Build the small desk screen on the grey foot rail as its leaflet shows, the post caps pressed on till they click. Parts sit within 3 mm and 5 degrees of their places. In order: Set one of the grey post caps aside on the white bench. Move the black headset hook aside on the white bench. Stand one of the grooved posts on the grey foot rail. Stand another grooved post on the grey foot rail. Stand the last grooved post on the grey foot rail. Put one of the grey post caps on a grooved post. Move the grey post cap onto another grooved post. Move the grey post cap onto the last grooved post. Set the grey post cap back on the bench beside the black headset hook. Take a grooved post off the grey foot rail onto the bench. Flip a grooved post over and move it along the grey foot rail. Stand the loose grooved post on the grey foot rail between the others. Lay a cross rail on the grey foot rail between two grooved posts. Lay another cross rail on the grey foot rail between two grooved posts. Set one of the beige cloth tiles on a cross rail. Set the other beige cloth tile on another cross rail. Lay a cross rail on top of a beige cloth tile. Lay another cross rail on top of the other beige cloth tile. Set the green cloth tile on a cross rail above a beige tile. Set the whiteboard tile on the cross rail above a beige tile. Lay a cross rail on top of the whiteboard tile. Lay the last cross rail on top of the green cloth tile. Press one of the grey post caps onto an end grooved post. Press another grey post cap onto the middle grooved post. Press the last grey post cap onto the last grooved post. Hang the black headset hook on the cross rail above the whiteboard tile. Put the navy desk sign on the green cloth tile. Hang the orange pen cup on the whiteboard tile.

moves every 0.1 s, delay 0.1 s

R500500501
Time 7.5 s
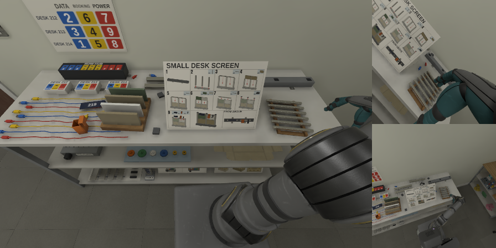C554 R615592320500600500493500600081t513490603i518589604m503590605e548545265

R500497501
R500490501e500491500
R500481501e500482500
R500472501e500474500
R500467501e500471500
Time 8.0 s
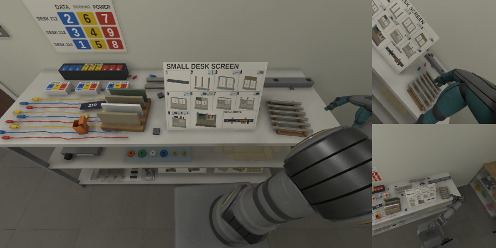C554 R615591320500600500493500600081t513490603i518589604m503590605e547544265

R500467501e500471500
R500469501e500471500
R500473500e500471500
R500479500e500473500
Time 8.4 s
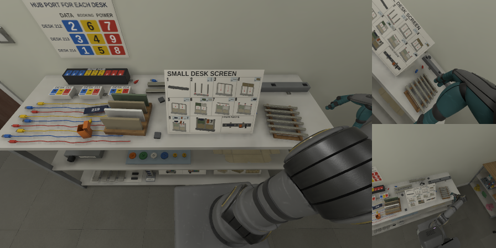C554 R615590320500600500493500600081t513490603i518589604m503590605e547544265

hold
hold
hold
hold
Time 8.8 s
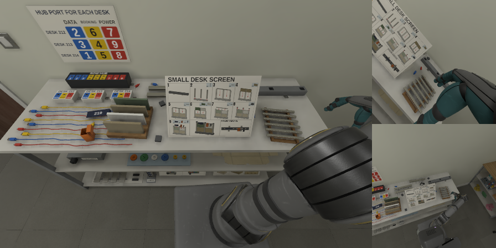C554 R615592320500600500493500600081t513490603i518589604m503590605e547545265

hold
B502495499
B507486498
B514474496
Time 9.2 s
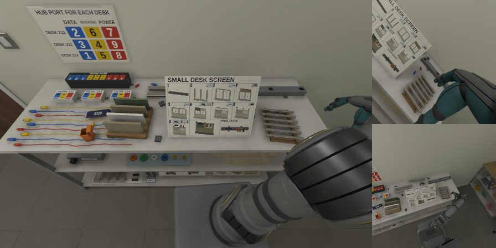C554 R615591320500600500493500600081t513490603i518589604m503590605e548545266

B519463494
R503501503 B524453493
B527447492
B529443491
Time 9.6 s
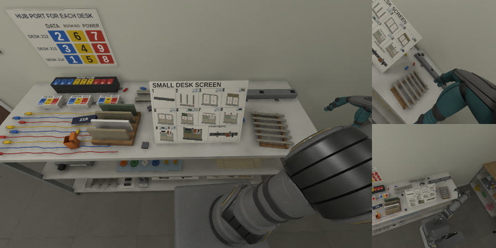C554 R615592320500600500493500600081t513490603i518589604m503590605e548545265

B530441490
B529442491
B527447492
B523454493
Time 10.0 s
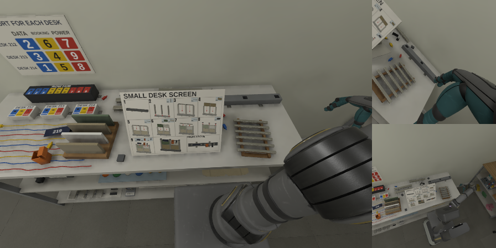C554 R615592320500600500493500600081t513490603i518589604m503590605e544545263

B519463494
B513474496
B507486498
hold
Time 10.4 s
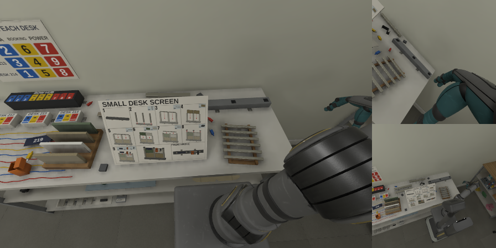C554 R615592320500600500493500600081t513490603i518589604m503590605e547545265

hold
hold
hold
R500501503
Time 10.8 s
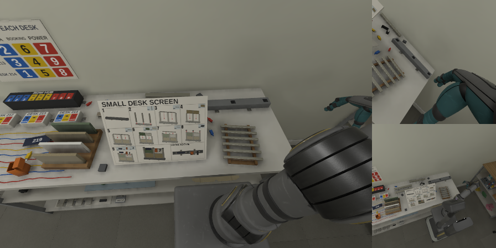C554 R615592320500600500493500600081t513490603i518589604m503590605e547545265

R493505513500498500500t500506501i500494501m500494500
R485511527501496500500t500511501i500489501m500488500
R474517541501494501500t500511501i500488501m500488500
R466521550502493501500t500512500i500489500m500488500
